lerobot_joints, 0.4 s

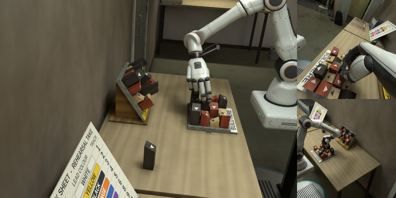R joints 6 17 112 14 85 -132, 464 89 124, -25 2 -97, 6 100 1, 33, tips 21 39 176, 34 94 177, 9 94 178, -14 61 79, -31 60 72. Torso joints 508. Base. Camera 724 1580 814, 1 -90 -44, -100 -4 6
{"j1.pos": 6.0, "j2.pos": 17.4, "j3.pos": 112.4, "j4.pos": 14.3, "j5.pos": 85.0, "j6.pos": -132.4, "grip.pos": 25, "thumb_x.pos": 21.4, "thumb_y.pos": 39.1, "thumb_z.pos": 176.3, "index_x.pos": 33.5, "index_y.pos": 93.9, "index_z.pos": 177.5, "middle_x.pos": 8.5, "middle_y.pos": 93.7, "middle_z.pos": 177.8, "ring_x.pos": -14.0, "ring_y.pos": 61.4, "ring_z.pos": 79.5, "little_x.pos": -31.3, "little_y.pos": 59.5, "little_z.pos": 72.3, "t1.pos": 508.1, "forward.pos": 0.0, "left.pos": 0.0, "turn_left.pos": 0.0}

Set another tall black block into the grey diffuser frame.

{"j1.pos": 6.0, "j2.pos": 18.0, "j3.pos": 112.8, "j4.pos": 14.8, "j5.pos": 84.1, "j6.pos": -132.7, "grip.pos": 14, "thumb_x.pos": 24.6, "thumb_y.pos": 75.4, "thumb_z.pos": 163.5, "index_x.pos": 31.4, "index_y.pos": 76.8, "index_z.pos": 172.5, "middle_x.pos": 7.7, "middle_y.pos": 75.4, "middle_z.pos": 170.6, "ring_x.pos": -14.2, "ring_y.pos": 61.1, "ring_z.pos": 79.6, "little_x.pos": -30.7, "little_y.pos": 59.5, "little_z.pos": 72.3, "t1.pos": 508.1, "forward.pos": -0.1, "left.pos": -0.2, "turn_left.pos": 0.0}
